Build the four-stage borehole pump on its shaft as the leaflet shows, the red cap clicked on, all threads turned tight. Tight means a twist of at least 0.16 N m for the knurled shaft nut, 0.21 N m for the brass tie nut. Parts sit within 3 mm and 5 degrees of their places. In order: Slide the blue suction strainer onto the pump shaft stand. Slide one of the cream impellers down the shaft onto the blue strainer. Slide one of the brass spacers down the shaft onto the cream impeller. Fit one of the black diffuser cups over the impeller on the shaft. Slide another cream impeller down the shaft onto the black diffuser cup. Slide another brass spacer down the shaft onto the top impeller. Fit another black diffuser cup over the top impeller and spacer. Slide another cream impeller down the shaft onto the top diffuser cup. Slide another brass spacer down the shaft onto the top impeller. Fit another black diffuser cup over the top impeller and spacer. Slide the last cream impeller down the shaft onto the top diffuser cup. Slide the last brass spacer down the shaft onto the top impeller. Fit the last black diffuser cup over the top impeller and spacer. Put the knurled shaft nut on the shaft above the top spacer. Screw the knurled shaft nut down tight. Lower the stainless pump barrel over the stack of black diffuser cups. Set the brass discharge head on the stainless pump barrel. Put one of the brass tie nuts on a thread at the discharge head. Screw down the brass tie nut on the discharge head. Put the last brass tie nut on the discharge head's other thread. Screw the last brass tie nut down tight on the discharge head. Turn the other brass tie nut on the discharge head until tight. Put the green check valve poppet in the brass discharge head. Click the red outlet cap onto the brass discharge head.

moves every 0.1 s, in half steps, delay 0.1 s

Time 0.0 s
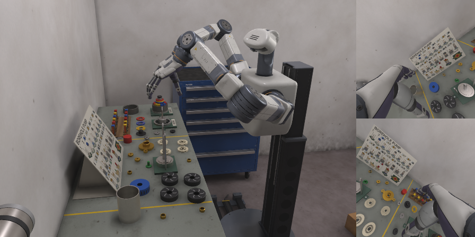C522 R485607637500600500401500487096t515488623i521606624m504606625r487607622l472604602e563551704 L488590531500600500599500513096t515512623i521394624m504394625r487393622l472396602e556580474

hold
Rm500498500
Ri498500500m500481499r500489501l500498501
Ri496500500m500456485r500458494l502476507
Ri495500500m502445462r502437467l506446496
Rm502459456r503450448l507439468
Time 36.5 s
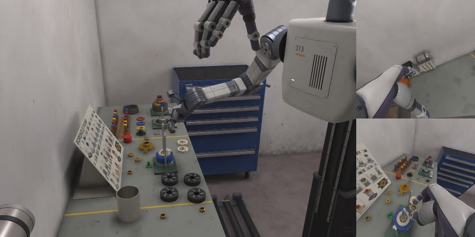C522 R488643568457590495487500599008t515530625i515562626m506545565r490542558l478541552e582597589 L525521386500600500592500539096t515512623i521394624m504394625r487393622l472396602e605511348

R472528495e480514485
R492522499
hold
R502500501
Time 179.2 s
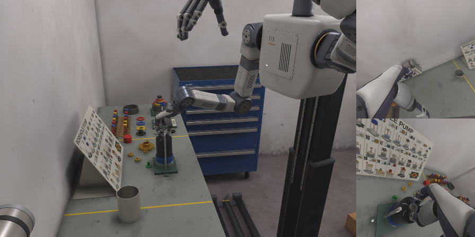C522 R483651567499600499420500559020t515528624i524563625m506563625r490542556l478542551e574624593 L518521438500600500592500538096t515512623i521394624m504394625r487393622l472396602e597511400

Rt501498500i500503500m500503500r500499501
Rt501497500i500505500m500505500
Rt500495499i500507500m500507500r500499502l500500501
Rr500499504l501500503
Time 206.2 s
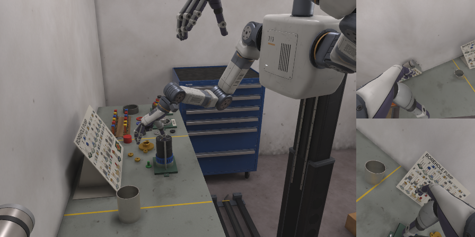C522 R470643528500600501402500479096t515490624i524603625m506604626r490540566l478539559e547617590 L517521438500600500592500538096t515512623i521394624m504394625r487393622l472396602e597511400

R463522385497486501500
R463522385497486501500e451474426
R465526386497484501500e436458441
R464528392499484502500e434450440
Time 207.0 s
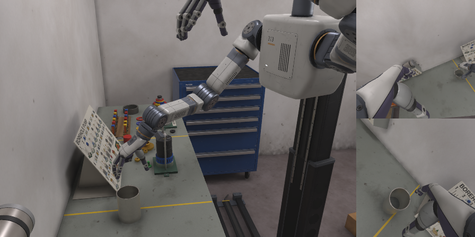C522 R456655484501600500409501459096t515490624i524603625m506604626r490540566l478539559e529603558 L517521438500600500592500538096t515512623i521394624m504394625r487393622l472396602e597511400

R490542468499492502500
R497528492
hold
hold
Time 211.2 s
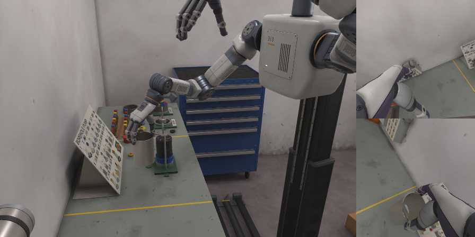C522 R468626518499600500424499435077t515503626i524595626m506595625r490543556l478542551e530603600 L517521438500600500592500538096t515512623i521394624m504394625r487393622l472396602e597511400

R529430592501488498500
R529432592501488498500
R530434595501488498500
R530438596500486500500
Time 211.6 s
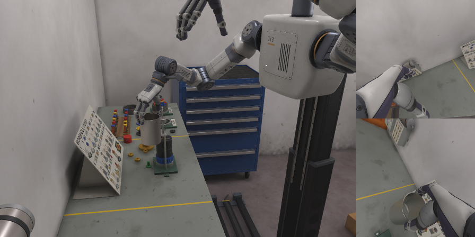C522 R474613537500600500429500429077t515503626i524595626m506595625r490543556l478542551e533596618 L517521438500600500592500538096t515512623i521394624m504394625r487393622l472396602e597511400

R531446599498486499500
R532458602498488499500
R531482599501490498500
R529514588501490498500
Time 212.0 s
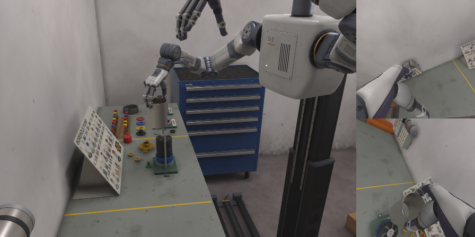C522 R480606557499600500436499423077t515503626i524595626m506595625r490543556l478542551e542586637 L517521438500600500592500538096t515512623i521394624m504394625r487393622l472396602e597511400

R523548566501492498500
R514576540
R505578519
R502562505
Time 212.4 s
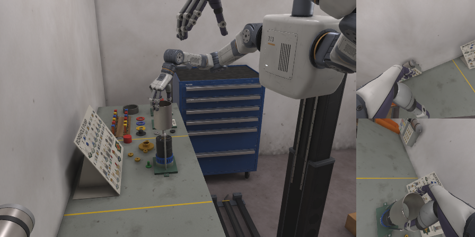C522 R483619567500600500439500421077t515503626i524595626m506595625r490543556l478542551e553585644 L517521438500600500592500538096t515512623i521394624m504394625r487393622l472396602e597511400

R500536500
hold
R502500501
hold
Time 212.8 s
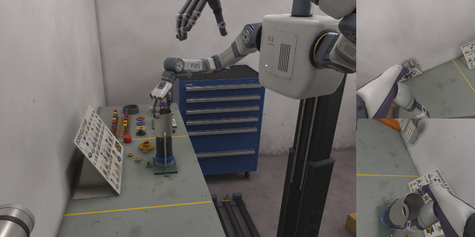C522 R483624567500600500439500421077t515503626i524595626m506595625r490543556l478542551e555587643 L517521438500600500592500538096t515512623i521394624m504394625r487393622l472396602e597511400

hold
hold
hold
hold
hold
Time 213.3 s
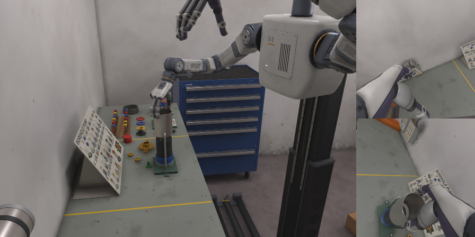C522 R483624567500600500439500421077t515503626i524595626m506595625r490543556l478542551e555587644 L517521438500600500592500538096t515512623i521394624m504394625r487393622l472396602e597511400

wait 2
R503508499
R503522499t502526499i498487501
R503536499
R500542500
R500550500
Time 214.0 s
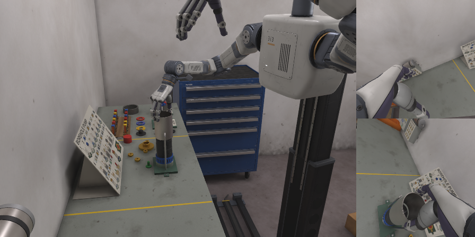C522 R483630567501600500439500421077t515503626i524595626m506595625r490543556l478542551e557590642 L517521438500600500592500538096t515512623i521394624m504394625r487393622l472396602e597511400

R501554498
R503558499
R502560501
R502550501
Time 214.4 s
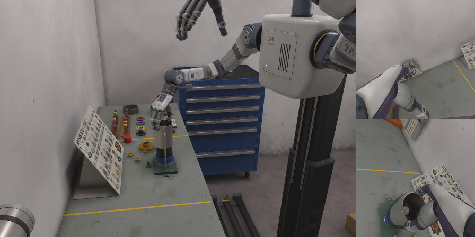C522 R483642567501600500439500421077t515503626i524595626m506595625r490543556l478542551e559594640 L517521438500600500592500538096t515512623i521394624m504394625r487393622l472396602e597511400

R501540498
R501528498
R501524498t500520500i499490501m501491500
Rt500507500i499497500m500497500
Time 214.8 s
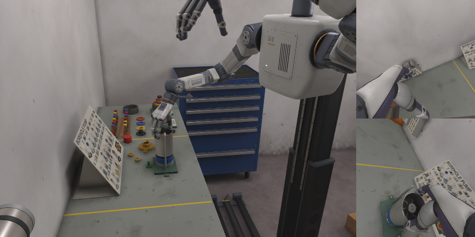C522 R483651567500600500439500421077t515503626i524595626m506595625r490543556l478542551e560597638 L517521438500600500592500538096t515512623i521394624m504394625r487393622l472396602e597511400

R502502501t500499500i500501500m500501500
Rt500497500i500503500m500503500
hold
R500500500502500501500
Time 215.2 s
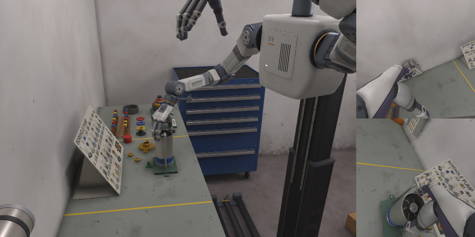C522 R483651567500600500439500421083t515499625i524598626m506597625r490543556l478542551e560597638 L517521438500600500592500538096t515512623i521394624m504394625r487393622l472396602e597511400

Rt500499500m500503500r500499502l500499501
Rt500497500i500501500r500496503l500499504
Rt500496500r500499505l500499503
Rt500496499i500501500r500499503l501499505
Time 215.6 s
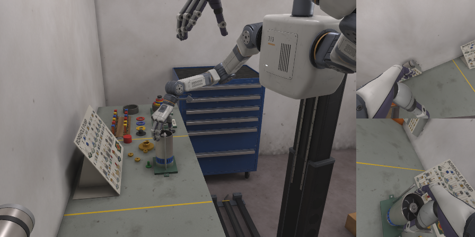C522 R483652567500600501439500421088t515497625i524599626m506600626r490541558l478540553e560597638 L517521438500600500592500538096t515512623i521394624m504394625r487393622l472396602e597511400

R502500501i500501499r500501505l500500503
Rl500500503
R500488500t500509500i500490500m500489500r500499505l501499503e502500501
R500466500t500510500i500488500r500499503e498492506
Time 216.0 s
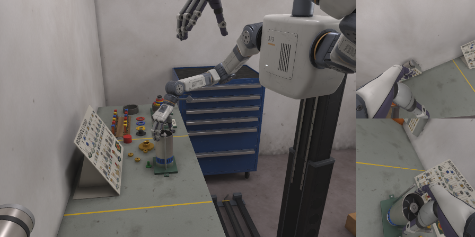C522 R484651567500600501439500421090t515495625i524599625m506600626r490541564l478540558e561597638 L517521438500600500592500538096t515512623i521394624m504394625r487393622l472396602e597511400

R499446502t500510500i500488500m500489500e493484512
R497434507500504500500t500502500i499500500m500499499
R490448520498512499500t500507500i500497500m500496499r500500498l500500499
R479482537498522499500t500509500i500496500m500495500r500500497l500500498
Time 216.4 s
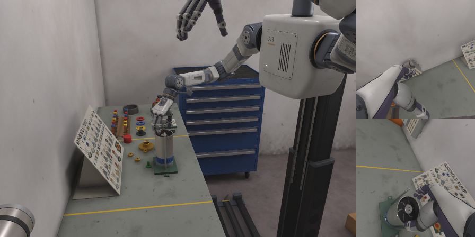C522 R483641568499600501437500422071t515504625i523590626m506590625r490540566l479539559e559593641 L517521438500600500592500538096t515512623i521394624m504394625r487393622l472396602e597511400

R467522554500534500500t500507500i500496500m500495501r500500501l500500501
R459548569500544500500t500501500i500496500m500495501r500500502l500500501
R452560580500550500500t500501500m500498500
R451564583500552500500t500513498i500492499m500493498r500500498l500501498
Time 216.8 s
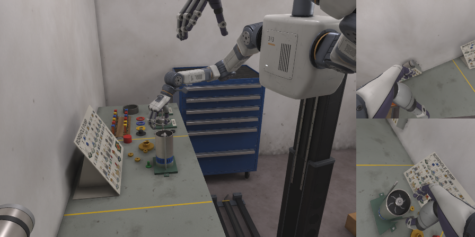C522 R476645580500600500420500440058t515511625i524584626m506583626r490540566l479539560e564596640 L517521438500600500592500538096t515512623i521394624m504394625r487393622l472396602e597511400

R448566585500552500500t500502499i500499500m500497499r500500499l501500500
R451568583502554501500t500512498i500493499m500493499r500500498l501500499
R450570581502554501500t500494500i500502500m500503501r500500501l500500501
R452574580502556501500l500500501
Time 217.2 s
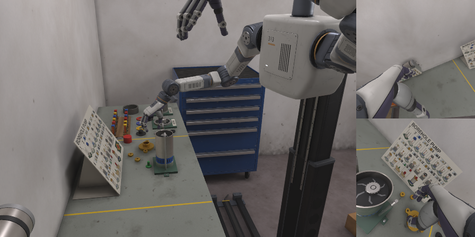C522 R466659597501600500404500473043t515520624i524578625m506577624r490540565l479539559e565604633 L517521438500600500592500538096t515512623i521394624m504394625r487393622l472396602e597511400

R453576573501556503500
R460580566501554503500r500500501
R471576544502546501500
R483562525502536501500
